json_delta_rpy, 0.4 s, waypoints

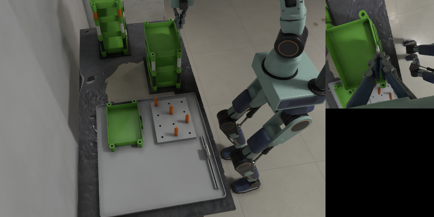R 411 -272 308, -1 -14 -99, -100 0 1, 3. Base. Camera 653 800 1128, -9 -60 -80, -99 16 -1

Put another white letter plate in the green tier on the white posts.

{"arm": {"position": {"x": 0.5, "y": 0.9, "z": -9.2}, "rotation": {"roll": -0.9, "pitch": -0.4, "yaw": -0.4}, "grip": 0.00}}
